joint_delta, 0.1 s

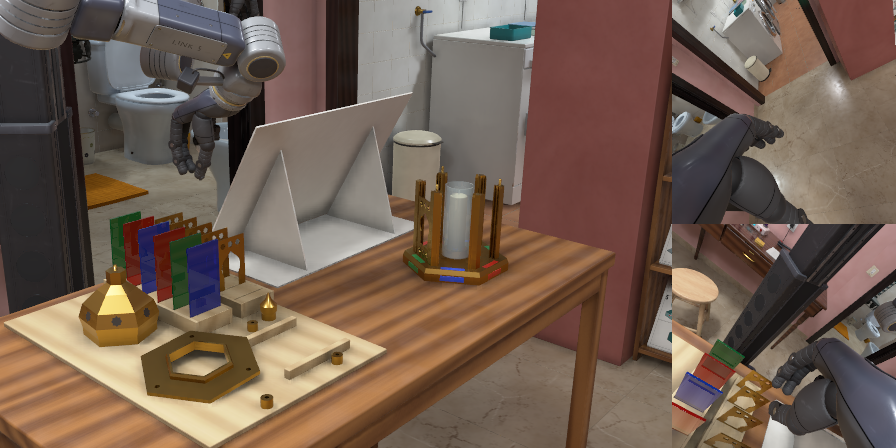R joints 93 67 -118 107 99 -91 -115, 198 -261 211, -9 8 -99, -70 71 12, 13, tips 15 33 125, 24 61 125, 6 61 125, -10 40 66, -22 39 59. L joints 79 20 -11 119 9 -102 -3, 244 549 332, 0 0 -100, -50 -86 0, 96, tips 15 12 123, 21 -106 124, 4 -106 125, -13 -107 122, -28 -104 102. Torso joints 770. Base. Camera 336 -1516 553, 6 94 -33, 100 -6 1

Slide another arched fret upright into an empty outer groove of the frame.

R489444440413443550446501t500500500i500501500r500501499l500500499 L500500500500500500500500 B500500500
